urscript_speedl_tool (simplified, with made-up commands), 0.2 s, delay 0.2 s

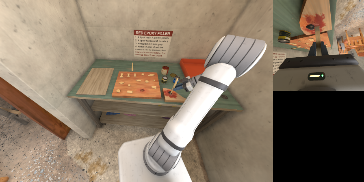R 304 511 509, -68 70 22, -31 1 -95, 16. Base. Camera 627, 0 73 68, 100 0 0

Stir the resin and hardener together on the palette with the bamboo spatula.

speedl(in_tool([-0.004, -0.097, -0.002, 0.00, 0.00, 0.00]), a=5)
rq_move(238)
set_base([0.000, 0.000, 0.00])
